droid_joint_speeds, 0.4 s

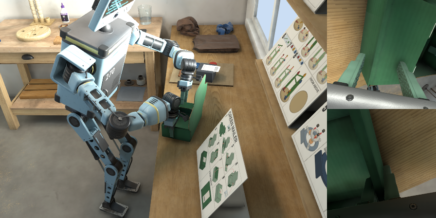R joints 79 28 -77 96 -118 91 -115, 468 -122 829, 1 -1 -100, -1 -100 1, 9. L joints 71 37 -61 104 76 -78 56, 460 101 886, -1 -44 -90, 0 -90 44, 57. Torso joints 462. Base. Camera 916 -1368 1938, -30 76 -58, 94 34 -4

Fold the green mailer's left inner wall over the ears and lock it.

[0.00, 0.00, 0.00, 0.00, 0.00, 0.00, 0.00, 1.00, 0.26, -0.40, -0.54, -0.26, -0.51, -0.52, 0.38, 0.55, 0.001, 0.000, 0.000, 0.000]
